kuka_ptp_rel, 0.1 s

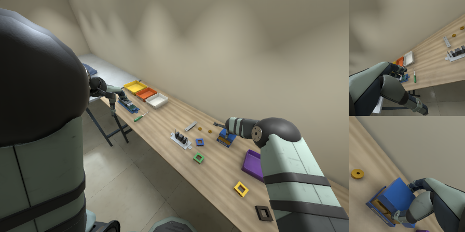R joints 110 -5 4 68 24 -9 26, 663 -225 77, 0 0 -100, 86 -52 0, 53, tips 13 6 104, 20 72 105, 5 72 105, -9 36 47. L joints 161 -17 -54 113 -55 -20 -2, 461 322 379, 0 0 -100, -100 0 0, 81, tips 13 10 103, 18 -89 104, 3 -89 105, -11 -90 102. Torso joints 746. Base. Camera 136 18 684, 71 15 -69, 21 -98 0

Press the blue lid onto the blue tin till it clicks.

R: PTP_REL {A1 -0.04, A2 -0.02, A3 -0.01, A4 0.13, A5 -0.15, A6 0.19, A7 -0.15}
R: GRIP(38.2)
L: PTP_REL {A1 -0.02, A2 0.05, A3 -0.01, A4 -0.03, A5 0.00, A6 0.00, A7 -0.02}
